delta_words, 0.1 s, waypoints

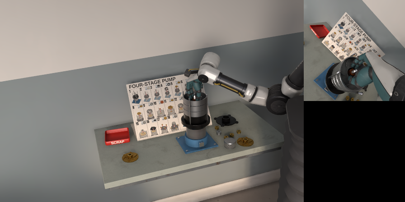R 144 630 1338, 0 100 0, -45 0 89, 30, tips 15 24 124, 23 69 126, 6 69 125, -10 40 66, -21 39 60. Base. Camera 880, -4 43 90, 100 9 0

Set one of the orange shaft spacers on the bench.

R up 1 away 1 tipaway 0 close 5t500504500i500494499m500496500r500500500l500500500 B500501500
